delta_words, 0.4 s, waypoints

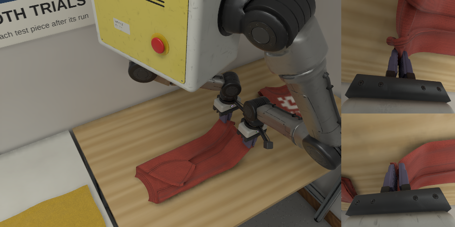R 298 908 782, 1 100 1, -86 1 -50, 8. L 223 908 911, 1 100 1, -87 1 -50, 8. Base. Camera 998, 0 70 72, 100 0 0

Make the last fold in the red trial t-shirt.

R left 107 up 83 near 61 tipaway 5 tipright 9 close 2 L left 107 up 83 near 60 tipaway 6 tipright 10 close 2 B500500500
